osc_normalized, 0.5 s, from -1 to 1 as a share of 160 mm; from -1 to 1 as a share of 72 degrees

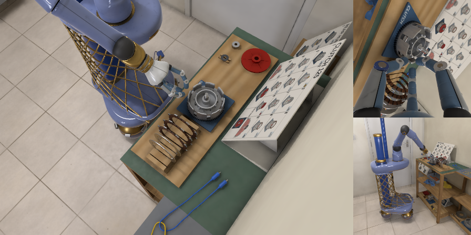R 512 -130 936, 71 26 -66, 67 4 74, 19, tips 0 -18 147, 15 9 147, -15 9 147. Base. Camera 858 -518 1838, -29 29 -91, 78 63 -5

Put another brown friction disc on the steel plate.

[-0.113, -0.257, 0.115, 0.280, 0.069, -0.342, 0.73, 0.000, 0.000, 0.000, 0.000, 0.000, 0.000, 0.000, 0.000, 0.000, 0.000, 0.000, 0.000]
